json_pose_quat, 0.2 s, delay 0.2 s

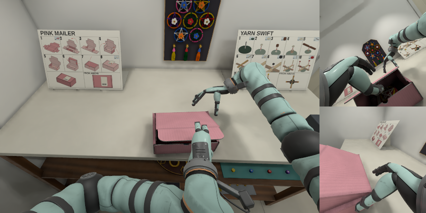R 598 -184 873, -52 36 -78, 64 77 -7, 81, tips 13 -11 103, 18 87 105, 3 90 105. L 400 -121 953, 58 -26 -77, -81 -7 -59, 41, tips 13 -13 104, 18 -66 105, 3 -66 105. Base. Head 0 35. Camera 178 -1 1318, 70 0 -72, 0 -100 0
{"right": {"position": [0.598, -0.184, 0.873], "rotation": [0.325, -0.331, -0.882, -0.082], "gripper": 0.081, "thumb": [0.013, -0.011, 0.103], "index": [0.018, 0.087, 0.105], "middle": [0.003, 0.090, 0.105]}, "left": {"position": [0.400, -0.121, 0.953], "rotation": [0.125, -0.659, 0.672, -0.314], "gripper": 0.041, "thumb": [0.013, -0.013, 0.104], "index": [0.018, -0.066, 0.105], "middle": [0.003, -0.066, 0.105]}, "base": [0.000, 0.000, 0.000], "head": [-0.001, 0.614]}

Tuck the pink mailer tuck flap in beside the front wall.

{"right": {"position": [0.584, -0.179, 0.862], "rotation": [0.391, -0.388, -0.831, -0.077], "thumb": [0.013, -0.010, 0.103], "index": [0.018, 0.089, 0.104]}, "left": {"gripper": 0.040, "thumb": [0.013, -0.012, 0.104], "index": [0.018, -0.065, 0.105], "middle": [0.003, -0.065, 0.105]}}
